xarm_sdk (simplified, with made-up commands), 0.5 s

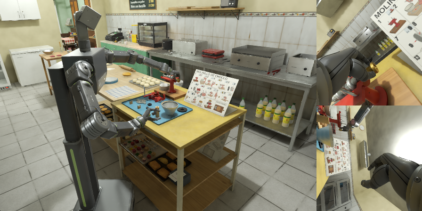R 467 -91 179, 94 26 -21, -5 72 69, 21, tips 12 16 105, 12 62 105, 6 36 62, -8 34 55, -18 33 50. L 637 608 170, 27 20 -94, -74 -59 -34, 9, tips 12 -25 104, 13 -54 105, 5 -38 53, -9 -36 47, -18 -35 43. Base. Camera 491 -1223 765, -2 91 -42, 100 1 -3
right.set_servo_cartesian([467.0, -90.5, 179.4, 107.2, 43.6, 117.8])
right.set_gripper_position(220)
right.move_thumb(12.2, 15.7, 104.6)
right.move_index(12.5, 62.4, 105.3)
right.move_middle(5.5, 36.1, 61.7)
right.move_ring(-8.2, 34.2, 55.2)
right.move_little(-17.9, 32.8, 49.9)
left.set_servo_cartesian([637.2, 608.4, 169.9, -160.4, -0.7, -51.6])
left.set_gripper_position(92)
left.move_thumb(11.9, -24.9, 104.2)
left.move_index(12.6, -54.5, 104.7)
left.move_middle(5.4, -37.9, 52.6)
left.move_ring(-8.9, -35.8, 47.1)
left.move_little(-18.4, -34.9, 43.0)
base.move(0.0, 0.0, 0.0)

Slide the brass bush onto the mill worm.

right.set_servo_cartesian([466.9, -90.7, 179.4, 107.2, 43.6, 117.8])
right.move_thumb(12.3, 15.6, 104.6)
right.move_index(12.5, 62.1, 105.2)
right.move_middle(5.5, 36.1, 61.9)
right.move_ring(-8.2, 34.2, 55.4)
right.move_little(-17.8, 32.9, 49.6)
left.set_servo_cartesian([630.5, 615.8, 170.0, -160.4, -0.7, -51.6])
left.set_gripper_position(0)
left.move_thumb(15.0, -50.4, 94.1)
left.move_index(17.4, -30.6, 94.3)
left.move_middle(5.4, -38.0, 52.6)
left.move_ring(-8.6, -35.6, 46.9)
left.move_little(-18.1, -34.9, 43.0)
